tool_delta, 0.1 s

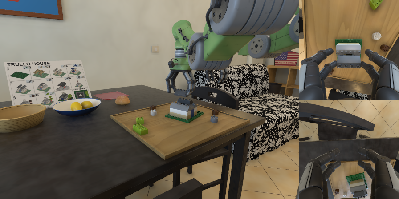R 387 151 999, 0 100 0, 54 0 -84, 45, tips 18 -31 147, 18 30 147, -18 30 147, -18 -30 146. L 137 165 763, -1 100 -1, -73 0 68, 79, tips 18 47 147, 18 -48 147, -18 -38 147, -18 37 146. Base. Camera 303, 0 26 97, 100 1 0

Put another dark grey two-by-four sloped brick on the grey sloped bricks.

R500500500500500500499t500500500i500500500m500500500r500500500 L498498512501500497501t500500500i500500500m500514498r500487498
